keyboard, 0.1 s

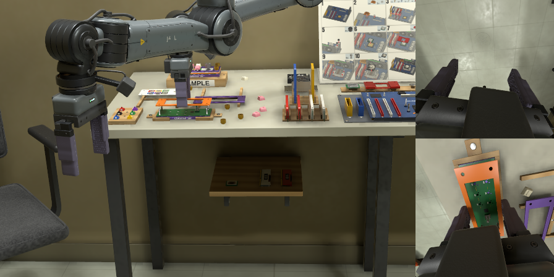R -94 565 1840, 0 100 0, 10 0 99, 59. L -236 447 1134, 0 100 0, 37 0 93, 94. Base. Camera 616, -2 35 94, 100 5 0

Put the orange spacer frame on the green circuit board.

R> x6
